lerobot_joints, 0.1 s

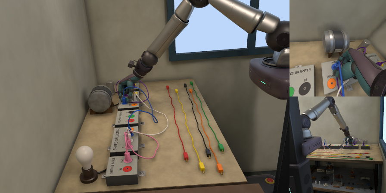R joints 21 62 -1 77 71 9 -46, 698 -193 61, 17 32 -93, 80 -59 -5, 11, tips 14 29 124, 15 66 125, 7 44 67, -10 40 59, -22 40 54. Torso joints 717. Base. Camera 600 985 580, 0 -92 -40, -100 3 -8
{"j1.pos": 21.5, "j2.pos": 61.6, "j3.pos": -1.0, "j4.pos": 76.9, "j5.pos": 71.4, "j6.pos": 9.2, "j7.pos": -45.8, "grip.pos": 11, "thumb_x.pos": 14.4, "thumb_y.pos": 28.8, "thumb_z.pos": 123.9, "index_x.pos": 15.3, "index_y.pos": 65.8, "index_z.pos": 125.1, "middle_x.pos": 6.8, "middle_y.pos": 43.8, "middle_z.pos": 67.3, "ring_x.pos": -10.0, "ring_y.pos": 40.2, "ring_z.pos": 59.3, "little_x.pos": -21.7, "little_y.pos": 40.4, "little_z.pos": 54.4, "t1.pos": 716.6, "forward.pos": 0.0, "left.pos": 0.0, "turn_left.pos": 0.0}

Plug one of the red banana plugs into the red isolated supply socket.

{"j1.pos": 21.2, "j2.pos": 61.4, "j3.pos": -1.5, "j4.pos": 76.9, "j5.pos": 71.3, "j6.pos": 9.6, "j7.pos": -45.3, "grip.pos": 12, "thumb_x.pos": 14.5, "thumb_y.pos": 28.2, "thumb_z.pos": 123.9, "index_x.pos": 15.5, "index_y.pos": 65.4, "index_z.pos": 125.1, "middle_x.pos": 5.8, "middle_y.pos": 44.8, "middle_z.pos": 71.3, "ring_x.pos": -10.1, "ring_y.pos": 40.4, "ring_z.pos": 62.2, "little_x.pos": -21.7, "little_y.pos": 39.4, "little_z.pos": 58.4, "t1.pos": 716.7, "forward.pos": 0.2, "left.pos": -0.1, "turn_left.pos": 0.0}
